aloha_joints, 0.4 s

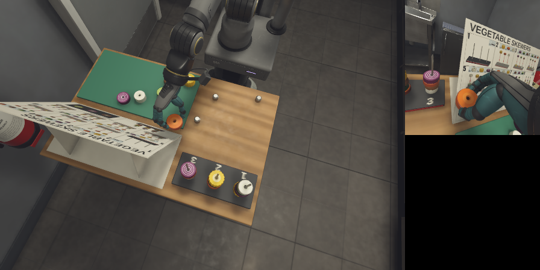R joints -1 10 -13 104 3 24 34, 565 -67 143, 25 31 -92, 78 -63 0, 41, tips 12 12 104, 18 65 105, 4 65 105. Torso joints 448. Base. Camera 771 81 690, -33 -10 -94, -32 95 1
[-0.020, 0.167, -0.219, 1.809, 0.061, 0.424, 0.587, 0.50, 0.012, 0.012, 0.104, 0.018, 0.065, 0.105, 0.004, 0.065, 0.105, 0.448, 0.000, 0.000, 0.000]

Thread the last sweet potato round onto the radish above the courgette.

[-0.271, 0.254, -0.223, 1.615, -0.183, 0.558, 0.968, 0.32, 0.013, 0.025, 0.102, 0.017, 0.056, 0.104, 0.004, 0.060, 0.104, 0.448, 0.000, 0.000, 0.000]
